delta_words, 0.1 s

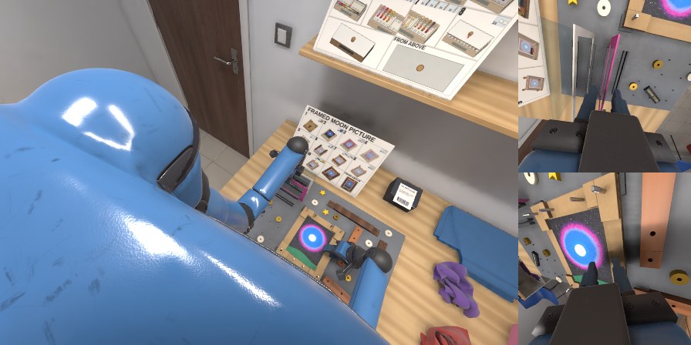R 285 868 143, -35 90 26, 72 44 -54, 30. L 135 784 438, 0 100 0, -60 0 -80, 30. Base. Camera 932, 0 86 51, 100 0 0

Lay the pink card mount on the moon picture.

R right 23 up 28 near 16 tipnear 1 ccw 1 tipright 6 L left 1 down 2 tipaway 0 B500500500
